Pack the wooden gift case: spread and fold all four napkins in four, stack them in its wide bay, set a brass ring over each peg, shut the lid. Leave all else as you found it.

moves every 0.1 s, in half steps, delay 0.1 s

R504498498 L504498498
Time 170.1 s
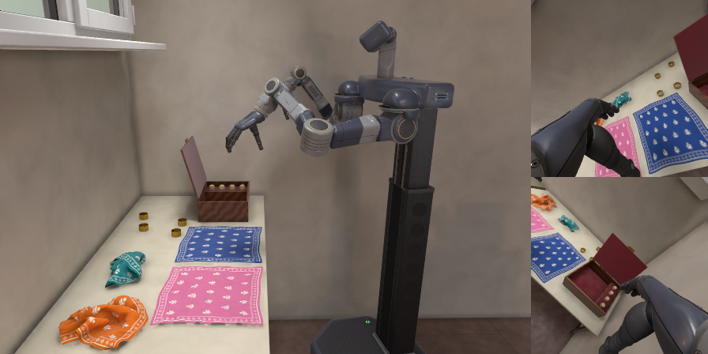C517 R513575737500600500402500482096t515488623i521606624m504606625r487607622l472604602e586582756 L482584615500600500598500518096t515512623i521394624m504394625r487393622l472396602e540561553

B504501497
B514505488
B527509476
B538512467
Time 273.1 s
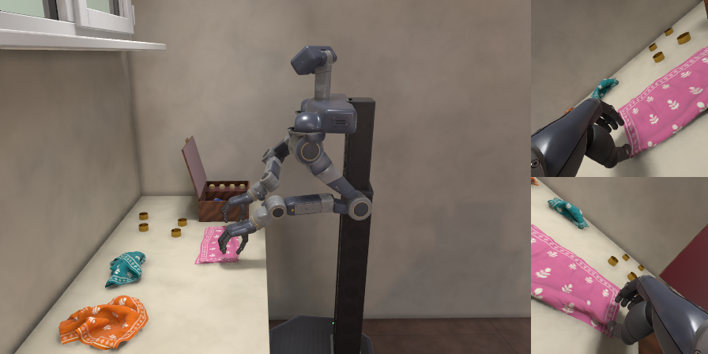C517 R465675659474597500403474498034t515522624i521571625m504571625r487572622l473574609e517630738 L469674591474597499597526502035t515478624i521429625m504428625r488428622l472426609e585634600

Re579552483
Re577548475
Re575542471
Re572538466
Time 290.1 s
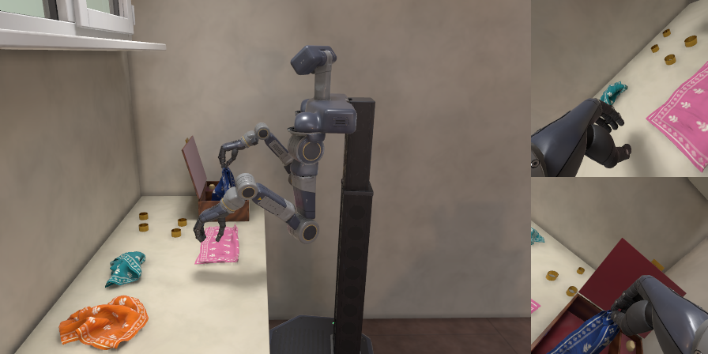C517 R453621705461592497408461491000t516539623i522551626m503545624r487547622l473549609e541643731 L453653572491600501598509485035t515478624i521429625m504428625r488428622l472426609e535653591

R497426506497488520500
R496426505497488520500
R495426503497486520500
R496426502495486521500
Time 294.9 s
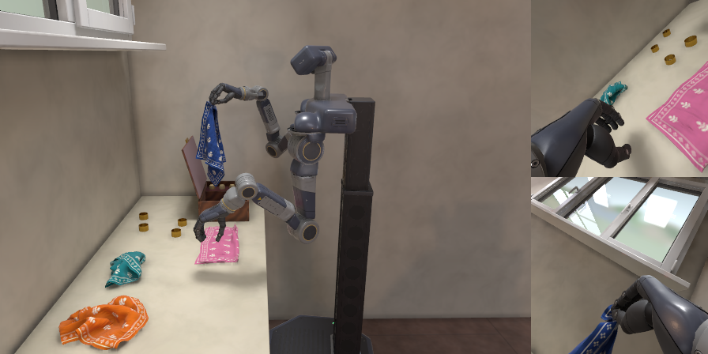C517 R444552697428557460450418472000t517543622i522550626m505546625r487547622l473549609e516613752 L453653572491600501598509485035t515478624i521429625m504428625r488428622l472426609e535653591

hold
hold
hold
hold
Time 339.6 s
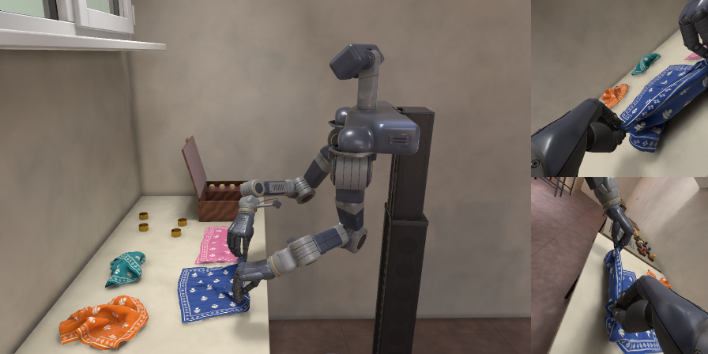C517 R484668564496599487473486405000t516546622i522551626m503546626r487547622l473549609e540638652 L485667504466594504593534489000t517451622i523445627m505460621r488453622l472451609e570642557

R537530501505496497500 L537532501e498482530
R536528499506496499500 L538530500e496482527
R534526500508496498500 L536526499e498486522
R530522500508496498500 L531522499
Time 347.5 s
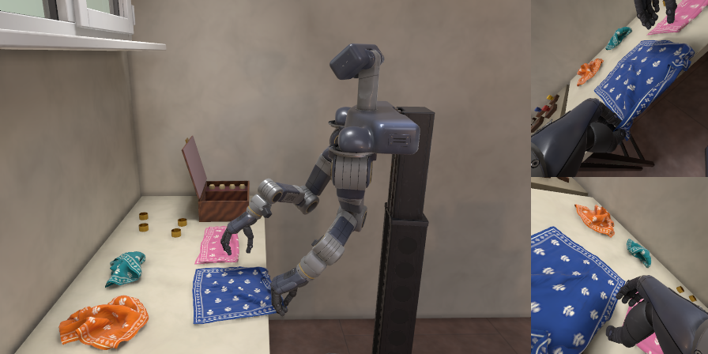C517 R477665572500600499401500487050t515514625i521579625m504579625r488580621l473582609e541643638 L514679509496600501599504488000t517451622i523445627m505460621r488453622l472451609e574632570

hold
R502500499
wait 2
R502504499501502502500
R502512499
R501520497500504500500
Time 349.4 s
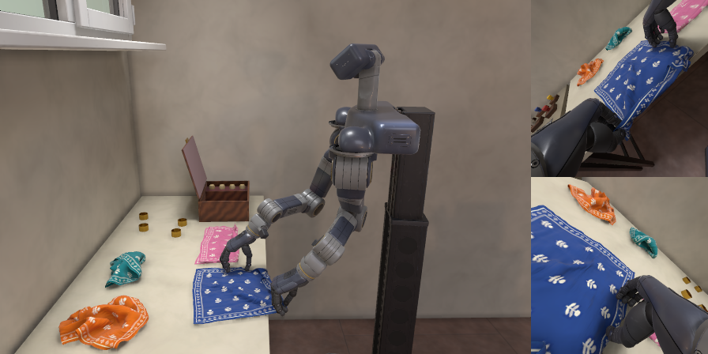C517 R476682571499600500400499493050t515515624i521579625m504579625r488580621l473582609e547646637 L514679509496600501599504488000t517451622i523445627m505460621r488453622l472451609e574632570

hold
Rt500506500i500495500m500495500r500495500l500494500
hold
Ri500495500m500495500r500495500l500494500
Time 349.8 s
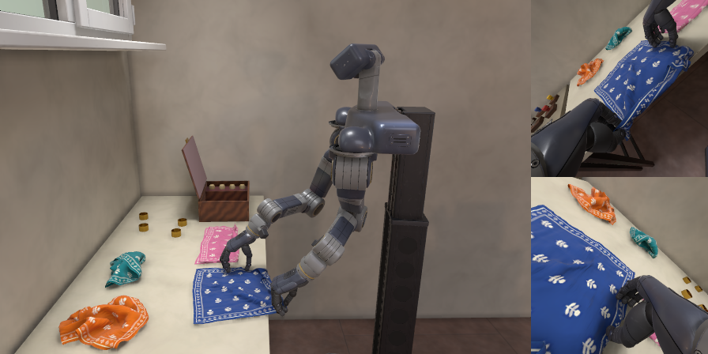C517 R476682571500600500400500493045t515515625i521575625m504575625r488576621l473577609e547646637 L514679509496600501599504488000t517451622i523445627m505460621r488453622l472451609e574632570

Ri500495500m500495500r500495500l500494500
Ri500495500m500495500r500495500l500494500
Rt501501500m500495500r500495500l500495500
Ri500495500m500495500r500495500l500495500
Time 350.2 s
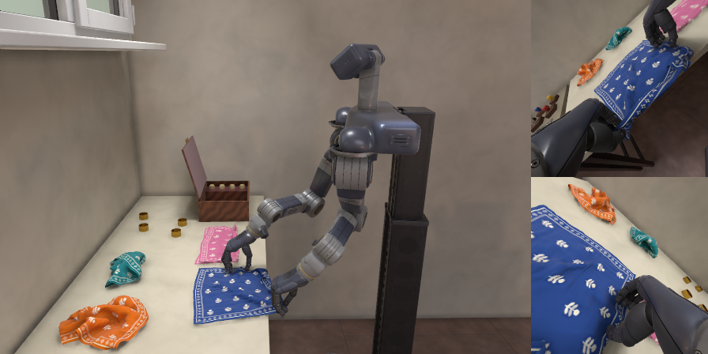C517 R476682571500600500400500493040t514516625i521570625m504570625r488571621l472571609e547646637 L514679509496600501599504488000t517451622i523445627m505460621r488453622l472451609e574632570

Ri500496500m500495500r500495500l500495500
Ri500495500m500495500r500495500l500495500
Ri500495500m500495500r500495500l500495500
Ri500495500m500495500r500495500l500495500
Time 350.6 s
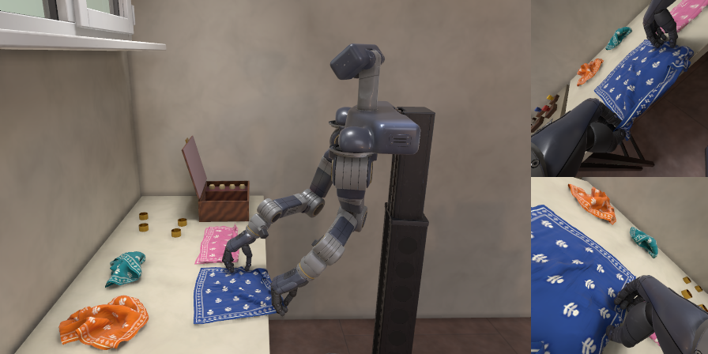C517 R476682571500600500400500493035t515515624i521565625m504565625r488565621l472565609e546646637 L514679509496600501599504488000t517451622i523445627m505460621r488453622l472451609e574632570

Ri500495500m500495500r500495500l500495500
Ri500495500m500495500r500495500l500495500
Ri500495500m500494500r500495500l500495500
Ri500495500m500494500r500495500l500495500
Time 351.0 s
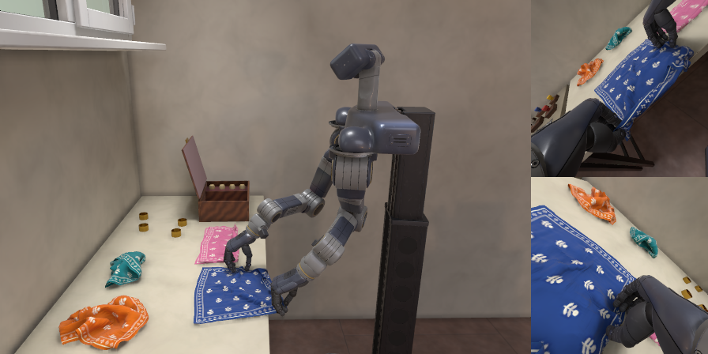C517 R476682571500600500400500493028t515515624i521558625m504557626r488558622l472558609e546646637 L514679509496600501599504488000t517451622i523445627m505460621r488453622l472451609e574632570

Ri500495500m500494500r500495500l500495500
Ri500495500m500494500r500495500l500495500
Ri500495500m500494500r500495500l501495500
Ri500494500m500494500r500495500l501495500
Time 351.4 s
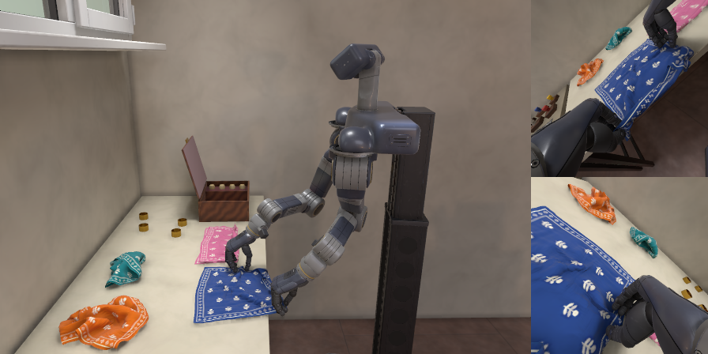C517 R476682571500600500400500493022t515515625i521553626m504551626r488553622l472552609e547646637 L514679509496600501599504488000t517451622i523445627m505460621r488453622l472451609e574632570

Ri500494499m500495500r500495500
Rt501514499i499496498m500498499r500496500
Rt502531494i498489495m501495497
Rt504545485i498483491m501490494
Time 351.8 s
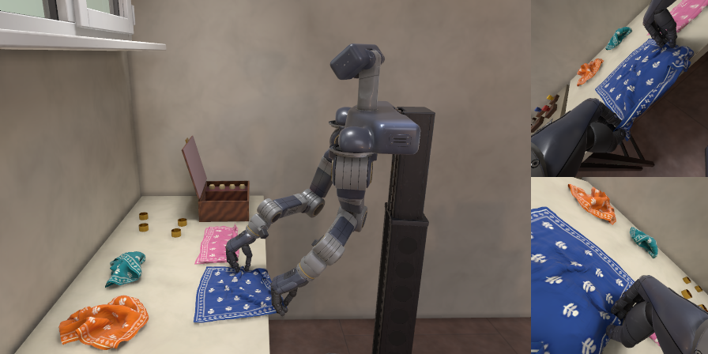C517 R476682571500600500400500493006t515524624i520543623m504546624r488547622l473549609e547646637 L514679509496600501599504488000t517451622i523445627m505460621r488453622l472451609e574632570

Rt505542482i498483490m501490494
hold
Ri498482490
Rt504537483
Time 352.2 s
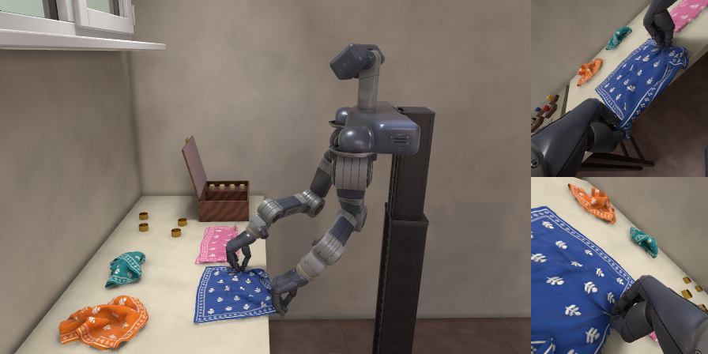C517 R476683571499600500400499493000t516531623i521544624m504544623r488547622l473549609e547646637 L514679509496600501599504488000t517451622i523445627m505460621r488453622l472451609e574632570

hold
Rt504537483
Rt504537482
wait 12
Lt503475485i495526488m500500499r499498500l499498501
Lt500496496i498508496m499485504r500492500l497490502
Lt499522503i499489499m499473506r499475501l498479502
Lt498532503i498484498m499463506r499474500l501473500
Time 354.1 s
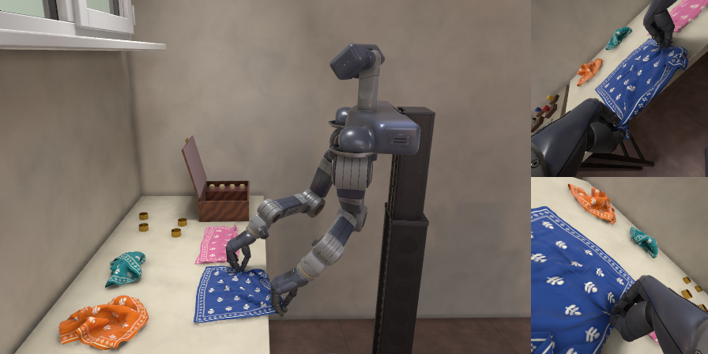C517 R476683571499600500400499493000t516532623i521545624m504544624r488547622l473549609e547646637 L514679509496600501599504488000t516451620i523443627m504453622r487444622l470441611e574632570

Lt499537504i498480499m500466504r500480500l503485499
Lt499520501i498485499m500485499r501491499l502491498
Lt500506500i499493500m500497499l501496499
hold
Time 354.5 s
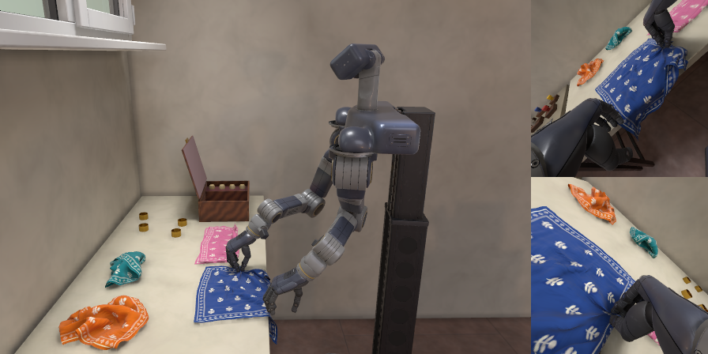C517 R476683571499600500400499493000t516532623i521545624m504544624r488547622l473549609e547646637 L514679509496600500599504488047t515484624i521423625m504422625r487424622l472423609e574632570

hold
Lt500499500i500501500m500501500
hold
hold
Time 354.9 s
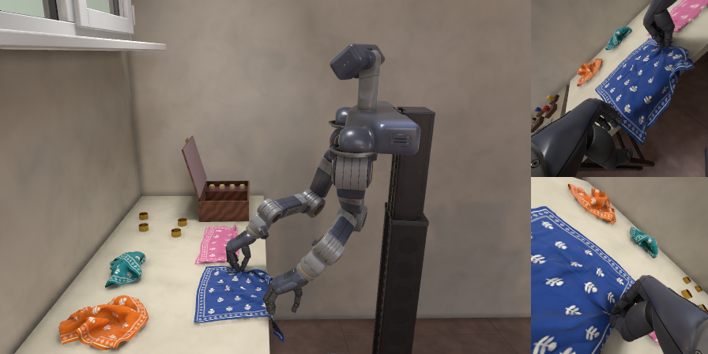C517 R476683571499600500400499493000t516532623i521545624m504544624r488547622l473549609e547646637 L514679509496600500599504488045t515483624i521424625m504423626r488423622l472421609e574632570

hold
hold
hold
hold
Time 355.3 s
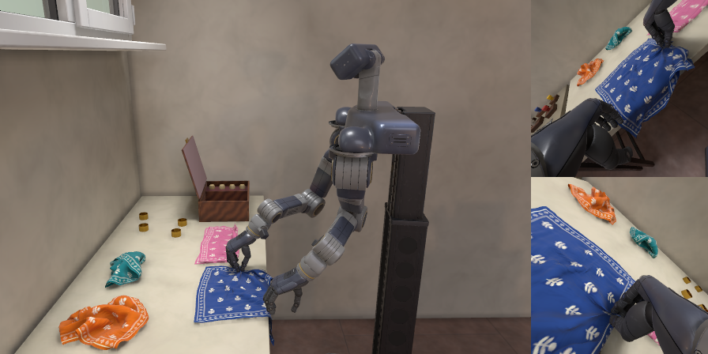C517 R476683571499600500400499493000t516532623i521545624m504544624r488547622l473549609e547646637 L514679509496600500599504488044t515483624i521424625m504424626r488423622l472421609e574632570

hold
Rt504537482
L501500497
hold
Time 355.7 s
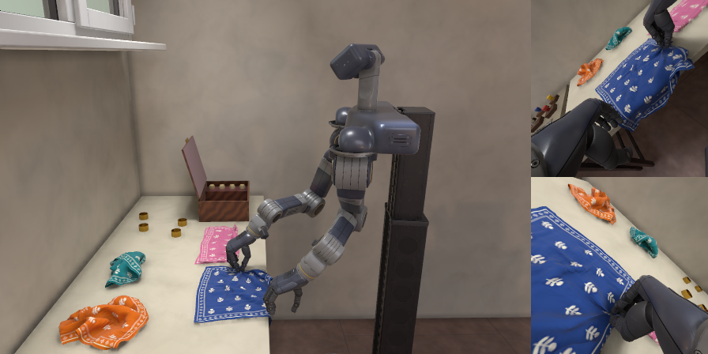C517 R476683571499600500400499493000t516532623i521545624m504544624r488547622l473549609e547646637 L514679508496600500599504488044t515483624i521424625m504424626r488423622l472421609e574632570

hold
hold
L502492499499500498500t500503500i500497500m500497500r500497500l500497500
L502480499
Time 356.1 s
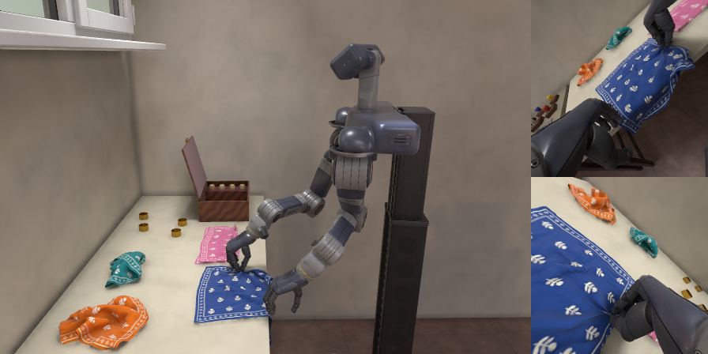C517 R476683571499600500400499493000t516532623i521545624m504544624r488547622l473549609e547646637 L514678508497600500599503488045t515483624i521423625m504423626r488423622l472421609e574633570

L504468498500498496500r500497500
L501460497500494496500e494506494
L489454497499490498500e493506495
L477456499499486498500e494510489
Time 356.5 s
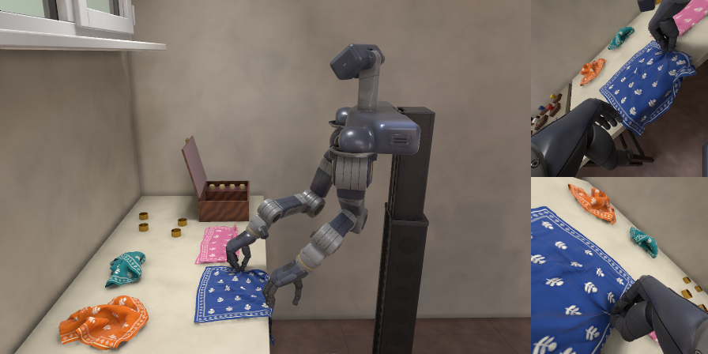C517 R476682571499600500400499493000t516532623i521545624m504544624r488547622l473549609e547646637 L513670508499600500600501492050t515486624i521421625m504421626r488420622l472419609e573634569

L462466500500484500500e499514480
L451476501500484500500e496518475
L444486501500484500500e490522473
L442494502500484500500e488522473
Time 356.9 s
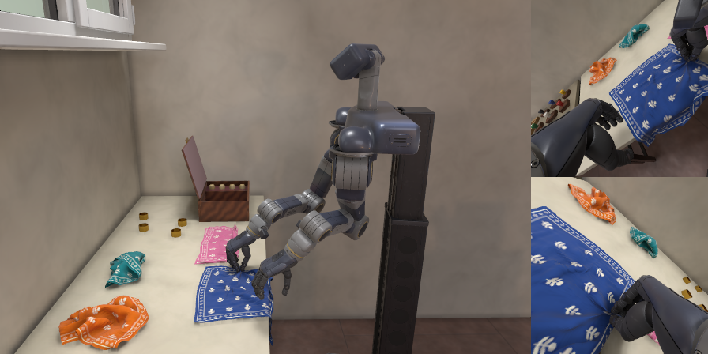C517 R476683571499600500400499493000t516532623i521545624m504544624r488547622l473549609e547646637 L501665508500600500600500506050t515486624i521421625m504421626r488420622l472419609e572638564

L443502503501486502500
L444506505501488502500
L451510506499488503500
L457512505499490503500
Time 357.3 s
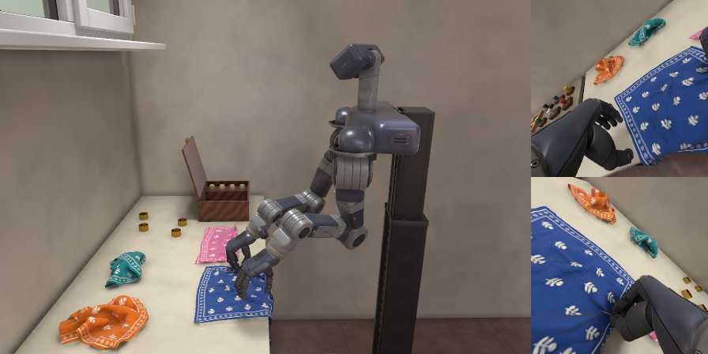C517 R476683571499600500400499493000t516532623i521545624m504544624r488547622l473549609e547646637 L491666509500600500599500514050t515486624i521421625m504421626r488420622l472419609e570642558

L471512504e502514474
L480510501501496502500e505514472
L491506500
Rt504537482 L498502501
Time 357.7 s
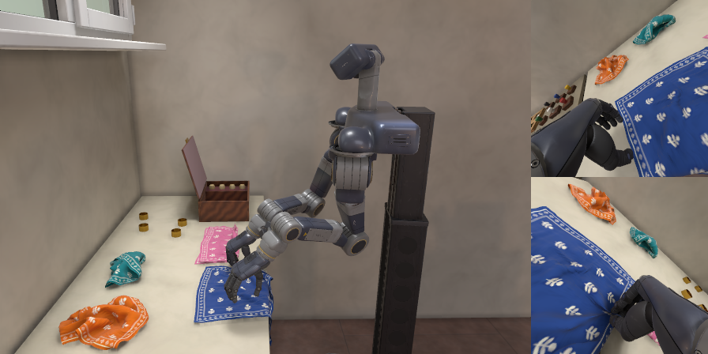C517 R476683571499600500400499493000t516532623i521545624m504544624r488547622l473549609e547646637 L486668509499600500598501518050t515486624i521421625m504421626r488420622l472419609e570645553

hold
hold
L503504501
L504510500500502500500
L504516500500504500500
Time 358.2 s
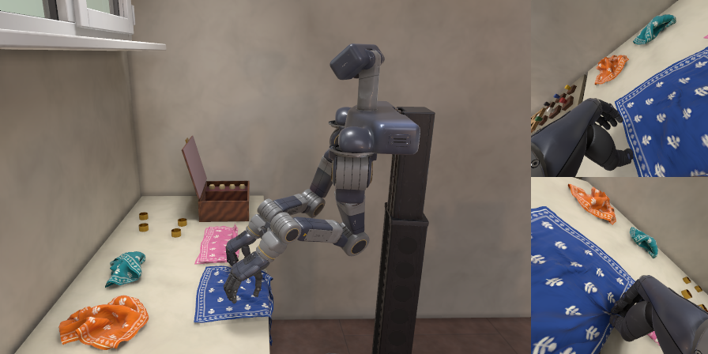C517 R476683571499600500400499493000t516532623i521545624m504544624r488547622l473549609e547646637 L486669510499600500598501518050t515486624i521421625m504421626r488420622l472419609e571644554

L504520500498504501500
L504526500
L505532502500502500500
L503532501
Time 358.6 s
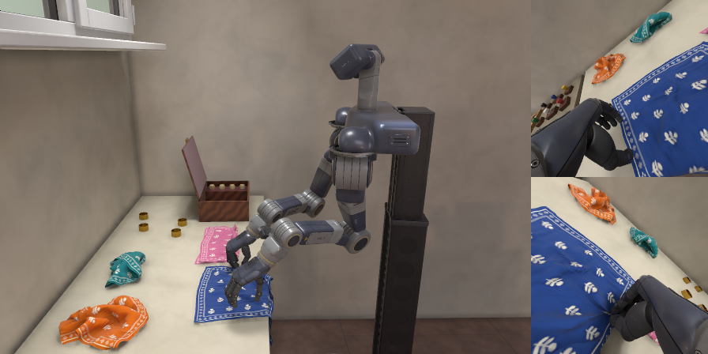C517 R476683571499600500400499493000t516532623i521545624m504544624r488547622l473549609e547646637 L486674509499600500599501515050t515486624i521421625m504421626r488420622l472419609e572643556

L500532500500502500500
L502528499
L503524501e501494511
L503518501e498494510
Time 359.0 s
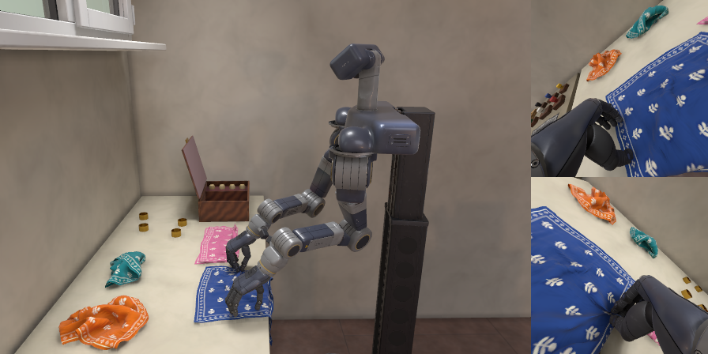C517 R476682571499600500400499493000t516532623i521545624m504544624r488547622l473549609e547646637 L487681510499600500599501514050t515486624i521421625m504421626r488420622l472419609e573642557

L500512500
L502506499
L502506499
hold
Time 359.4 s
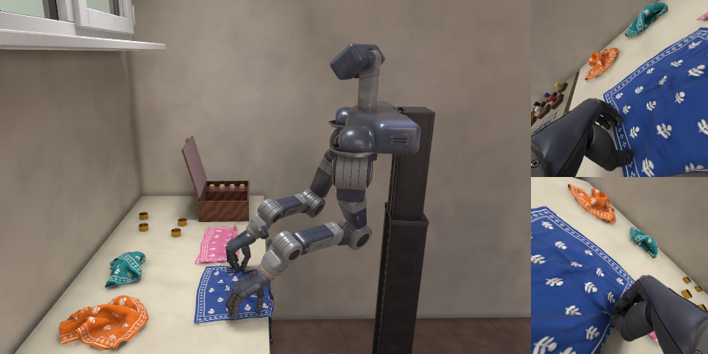C517 R476683571499600500400499493000t516532623i521545624m504544624r488547622l473549609e547646637 L486682510499600499599501514050t515486624i521421625m504421625r488420622l472419609e573641558

hold
Lt500496500i500503500m500503500r500503500l500503500
Lt500494500i500505500m500505500r500505500l500504500
Lr500505500l500504500
Li500505500m500505500r500505500l500504500
Li500505500m500505500r500505500l500505500
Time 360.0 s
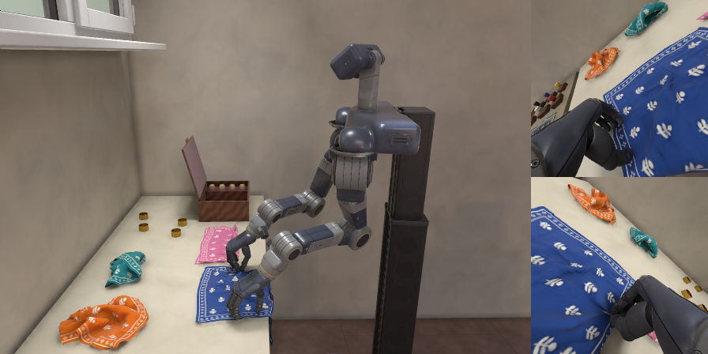C517 R476682571499600500400499493000t516532623i521545624m504545624r488547622l473549609e547646637 L487682510499600499599501514044t515485624i521426625m504426625r488425622l472423609e573642558

Lt500495500i500505500m500505500r500505500
Li500506500m500505500r500505500l500505500
Lt500494500i500506500m500505500r500505500l500505500
Li500506500m500505500r500505500l500505500
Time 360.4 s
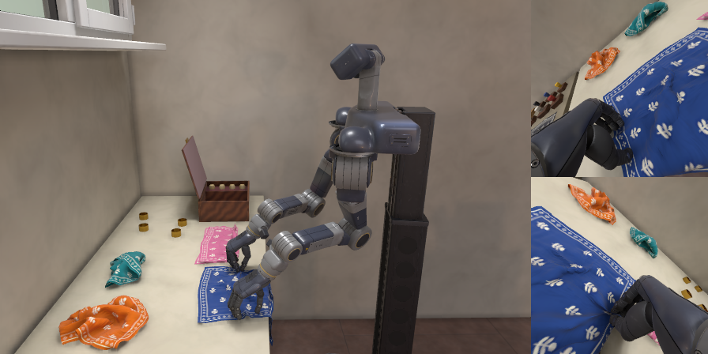C517 R476682571499600500400499493000t516532623i521545624m504545624r488547622l473549609e547646637 L487682510499600500599501514037t515484625i521432626m504432625r488432622l472429609e573642558

Lt500493500i500506500m500505500r500505500l500505500
Lt500493500i500506500m500505500r500505500l500505500
Lt500492500i500506500m500505500r500506500l500505500
Lt500491500i500507500m500505500r500506500l500506500
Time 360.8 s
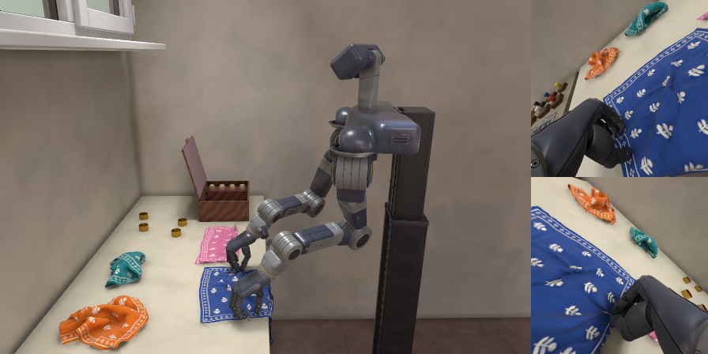C517 R476682571499600500400499493000t516532623i521545624m504545624r488547622l473549609e547646637 L487682510499600500599501514028t515481625i521439626m504438625r488438622l472435609e573642558

Lt500491499i500507499m500505500r500506500l500506500
Lt501490499i500507499m500505500r500506500l500506500
Lt501490499i500506500m500505500r500506500l501506500
Li500505500m500505500r500506500l501506500
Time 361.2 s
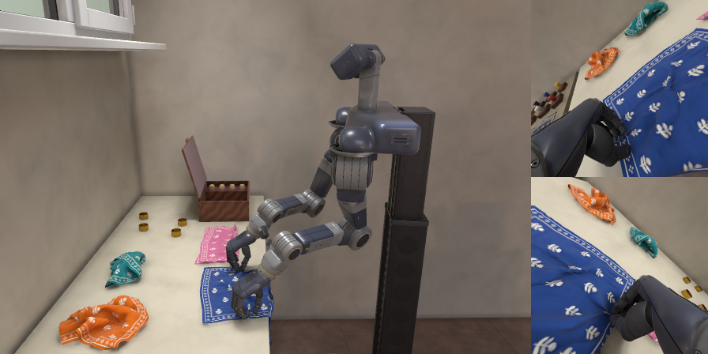C517 R476682571499600500400499493000t516532623i521545624m504545624r488547622l473549609e547646637 L487682510499600500599501514016t514477625i521446626m504444625r488445622l472443609e573642558

Rm501491495 Lt501491500i500505500m500505500r500506500l500506500
Lt500492500i500506499m500505500r500506500l500506500
Lt500491500m500505500l500505500
Lt500489499m500505500
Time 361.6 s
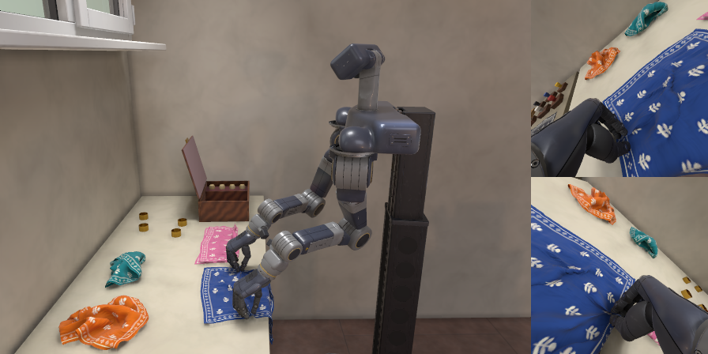C517 R476682571499600500400499493000t516532623i521545624m504545624r488547622l473549609e547646637 L487682510499600500599501514006t514472626i521453625m504450626r487452622l472450610e573642558

Lt501487499
Lt501487498
Lt501487497i500502500m500502499
Lt503472490i499509496m501507497
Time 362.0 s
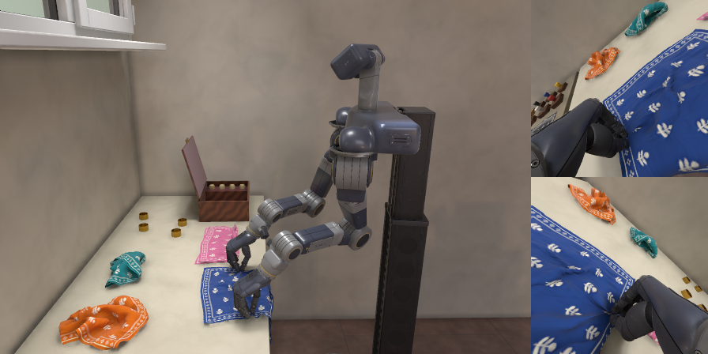C517 R476682571499600500400499493000t516532623i521545624m505545624r488547622l473549609e547646637 L487682510499600499599501514000t514467626i521454624m504452626r487453622l472451610e573642558

Lt505459480i498517491m501511494
Lt506458477i497518490m501512493
hold
hold
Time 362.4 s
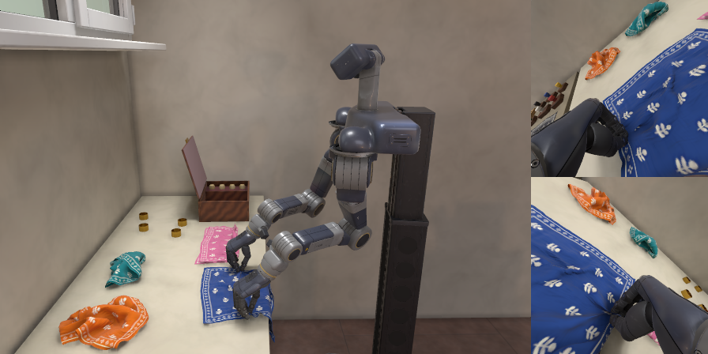C517 R476682571499600500400499493000t516532623i521545624m505545624r488547622l473549609e547646637 L487682509499600499599501514000t514462625i521456624m505452626r487453622l472451610e573642558

hold
hold
hold
hold
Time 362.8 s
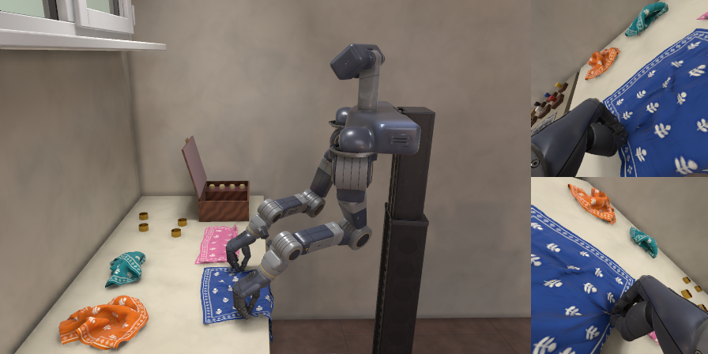C517 R476682571499600500400499493000t516532623i521545624m505545624r488547622l473549609e547646637 L487682510499600499599501514000t514461624i521455624m505452626r487453622l472451610e573641558

hold
hold
hold
hold
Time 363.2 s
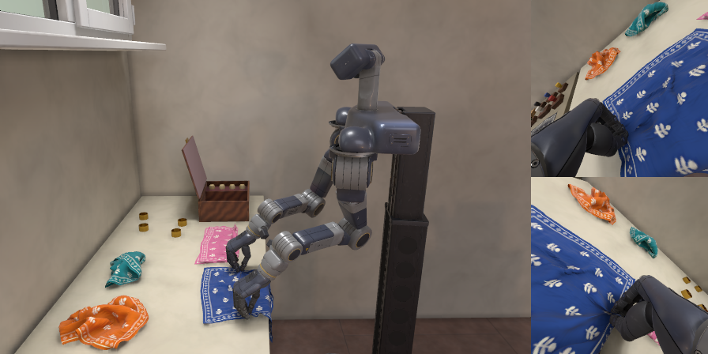C517 R476682571499600500400499493000t516532623i521545624m505545624r488547622l473549609e547646637 L487682510499600499599501514000t514461624i521455624m505452626r487453622l472451610e573641558

hold
hold
hold
hold
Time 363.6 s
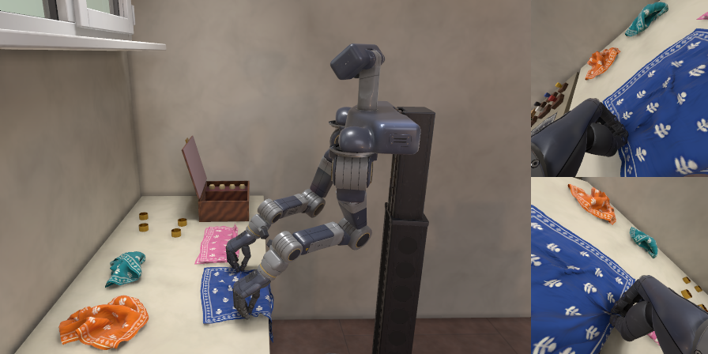C517 R476682571499600500400499493000t516532623i521545624m505545624r488547622l473549609e547646637 L487682510499600499599501514000t514461624i521455624m505452626r487453622l472451610e573641558

hold
hold
hold
R502500499 L500502500
R502496499 L500498500
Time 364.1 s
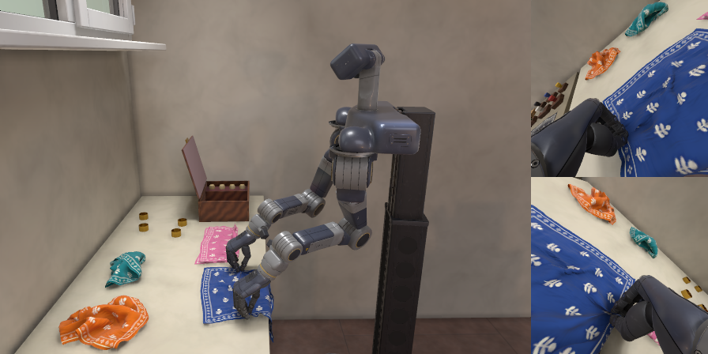C517 R476682571499600500400499493000t516532623i521545624m505545624r488547622l473549609e547646637 L487682510499600499599501514000t514461624i521455624m505452626r487453622l472451610e573642558

R502490499 L500492500
R503484501 L500486500
R503480501 L499480498501502502500
R504478503 L499480498
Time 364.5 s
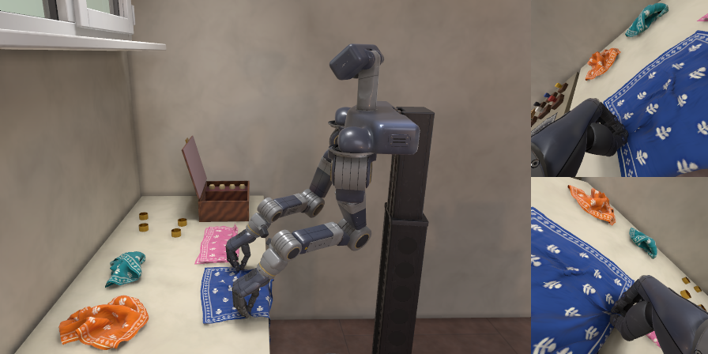C517 R476680571499600500400499493000t516533623i521546624m505544624r488547622l473549609e546646637 L486680510499600500599501514000t514460624i521455624m505452626r487453622l472451610e573642557

R504478500 L499480498
R503480501501500502500 L499478498
R503480501 L499480498498502501500
R503484501 L502484499
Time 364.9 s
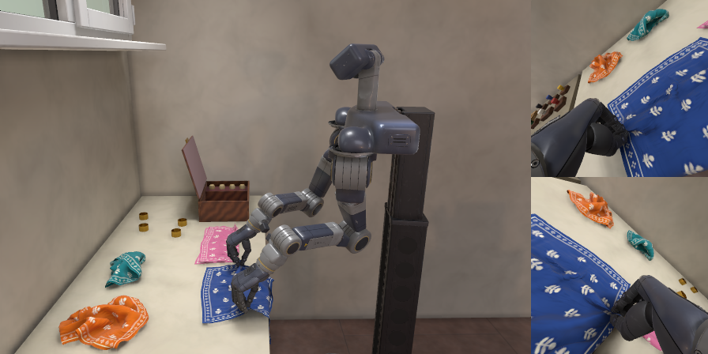C517 R477676571498600500400498493000t516533623i521546624m505544624r488547622l473549609e545646637 L485676509498600500599502513000t514460624i521455624m505452626r487453622l472451610e572644554

R504488500 L500486500
R504490498 L500490500
R502494499
hold
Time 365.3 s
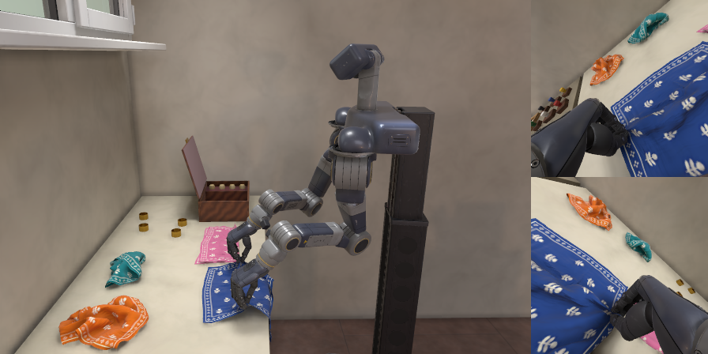C517 R477673571498600500400498493000t516533623i521546624m505544624r488547622l473549609e544645637 L485673509498600499599502513000t514460624i521455624m505452626r487453622l472451610e572644553

hold
Rt504536482
hold
hold
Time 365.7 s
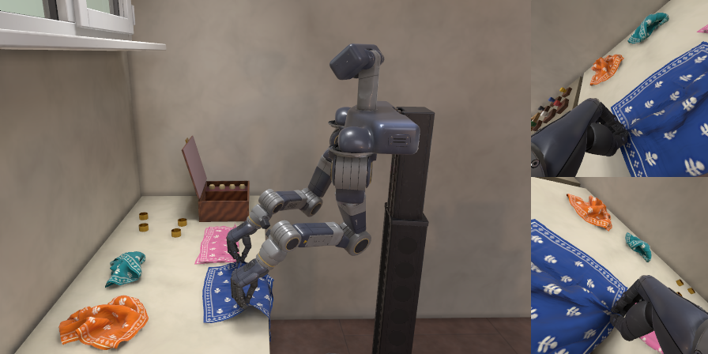C517 R477673571498600500400498493000t516533623i521546624m505544624r488547622l473549609e544645637 L485674509498600499599502513000t514460624i521455624m505452626r487453622l472451610e572644553

R503490501 L502490499
R503478501 L499478498500502500500e489508488
R500466500498502501500 L496464497500504500500e483514473
R500456500 L492454498500504500500
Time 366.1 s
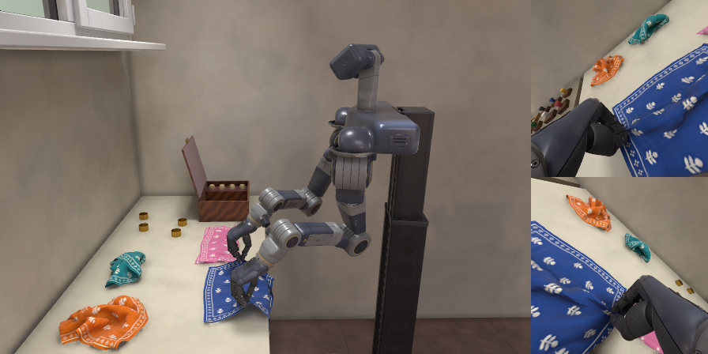C517 R477670571498600500400498493000t516533623i521546624m505544624r488547622l473549609e543644637 L485670509498600499599502511000t514460624i521455624m505452626r487453622l472451610e570646551

R498444501500502500500e464480501 L488444495501504502500
R498438501e457476500 L485438492501504502500e480536377
R496436500500502500500e457474496 L478438493500506500500
R490436498500502500500 L477440494500506500500
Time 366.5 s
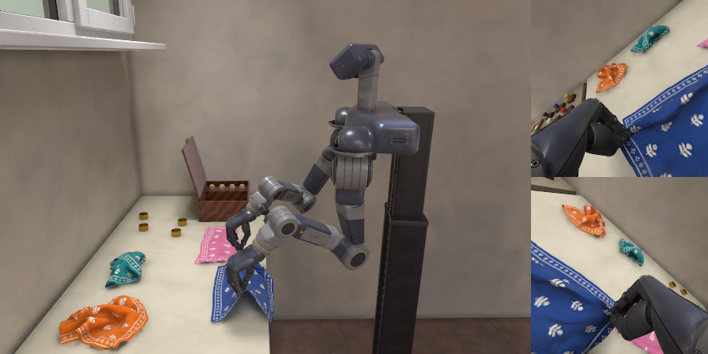C517 R476658572498600500400498494000t516533623i521546624m505544624r488547622l473549609e535640637 L481658508498600499600502508000t514460624i521455624m505452626r487453622l472451610e566653526

R484440500500504500500 L474444494502506499500
R478442501501504502500 L468444495501506502500
R469446501501504502500 L462446493501504502500
R462452502 L456450494501504502500
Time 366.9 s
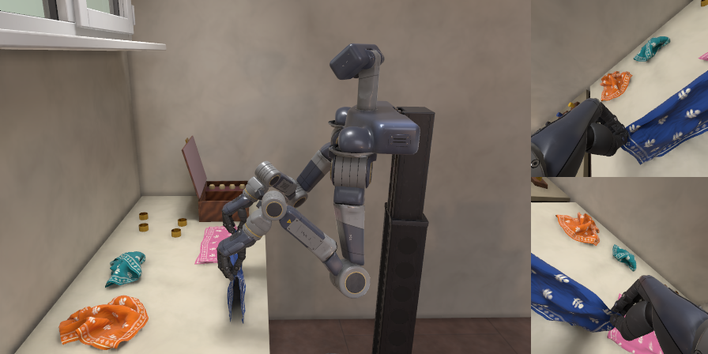C517 R472645571497600500400497497000t516533623i521546624m505544624r488547622l473549609e525633634 L475646506498600499600502504000t514460624i521455624m505452626r487453622l472451610e554648494

R454462502499502503500 L449460493499504503500
R446472501 L445470495
R444480501 L441478495501500502500
R443484499e469466494 L439482496
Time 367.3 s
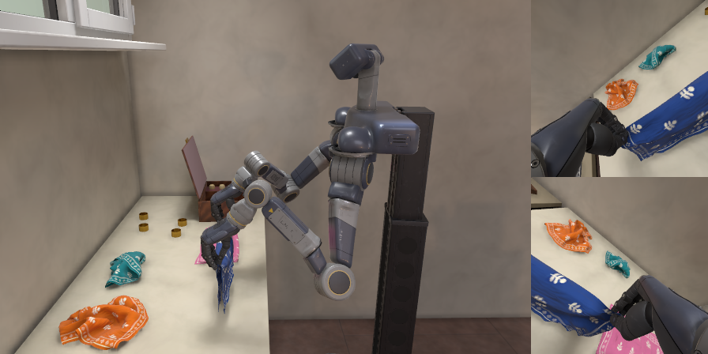C517 R460638571497600500400497498000t516533623i521546624m505544624r488547622l473549609e519627632 L463638505497600499600503502000t514460624i521455624m505452626r487453622l472451610e541640482

R438488499 L437486497
R439490501 L437490497
R441494500 L437492497e457468487
R439496501 L437494497e459468490
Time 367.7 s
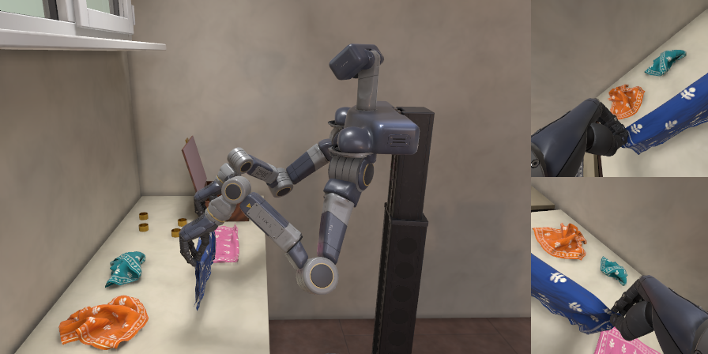C517 R447636570497600500400497498000t516533623i521546624m505544624r488547622l473549609e513620630 L448636504497600500600503502000t514460624i521455624m505452626r487453622l472451610e530633479

R439498501 L437498497e460472497
R442502502 L438502499e462476500
R446504501 L445504500
R455506501 L454504499
